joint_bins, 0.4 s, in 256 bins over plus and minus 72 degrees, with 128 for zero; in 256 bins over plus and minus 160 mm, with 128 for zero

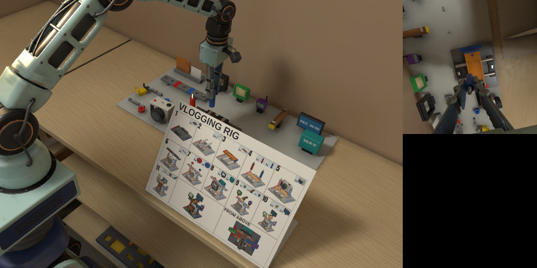R joints 7 48 -8 70 6 62 -109, 633 -118 177, 0 0 -100, -100 -7 0, 19. Torso joints 420. Base. Camera -198 -658 912, 60 41 -69, 61 -79 5

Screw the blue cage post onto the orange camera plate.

137 127 134 131 123 126 84 0 127 128 128 128
